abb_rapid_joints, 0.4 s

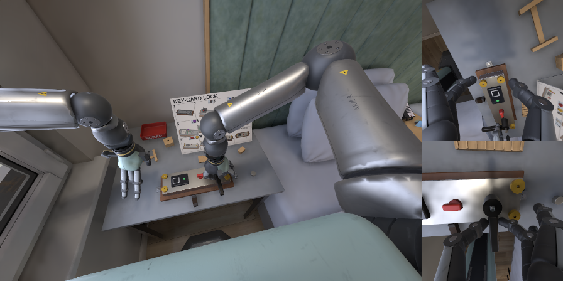R joints 104 20 -117 124 -68 -1 -83, 391 -95 87, 1 -6 -100, 5 -100 6, 17, tips 0 -17 144, 23 79 144, 0 17 146, -23 77 145. L joints 118 40 -122 125 -67 10 -28, 436 191 154, 0 0 -100, 95 -32 0, 59, tips 0 39 145, 23 -100 131, 0 -38 147, -23 -99 132. Torso joints 650. Base. Camera 130 -15 657, 63 -13 -77, -20 -98 0
T_ROB_R: MoveAbsJ [104.4,20.4,-117.0,123.7,-68.1,-0.5,-83.0], vmax, fine, tool0;
T_ROB_R: g_MoveTo 16.6;
T_ROB_R: Set_thumb [0.0,-16.9,143.7];
T_ROB_R: Set_index [23.0,78.7,144.5];
T_ROB_R: Set_middle [0.0,17.4,146.3];
T_ROB_R: Set_ring [-23.0,77.3,145.1];
T_ROB_L: MoveAbsJ [117.9,39.6,-122.3,124.7,-66.6,9.5,-27.8], vmax, fine, tool0;
T_ROB_L: g_MoveTo 58.8;
T_ROB_L: Set_thumb [0.0,39.0,145.0];
T_ROB_L: Set_index [23.0,-100.3,131.2];
T_ROB_L: Set_middle [0.0,-37.5,146.8];
T_ROB_L: Set_ring [-23.0,-99.4,132.0];
Set_torso [650.4];
Set_base [0.0,0.0,0.0];

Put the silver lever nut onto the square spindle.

T_ROB_R: g_MoveTo 32.4;
T_ROB_R: Set_thumb [0.0,-25.9,144.7];
T_ROB_R: Set_index [23.0,95.4,134.9];
T_ROB_R: Set_middle [0.0,24.4,146.3];
T_ROB_R: Set_ring [-23.0,96.9,133.6];
T_ROB_L: g_MoveTo 59.4;
T_ROB_L: Set_thumb [0.0,39.5,145.0];
T_ROB_L: Set_index [23.0,-103.0,128.6];
T_ROB_L: Set_ring [-23.0,-102.9,128.5];
Set_base [0.0,-0.1,0.0];
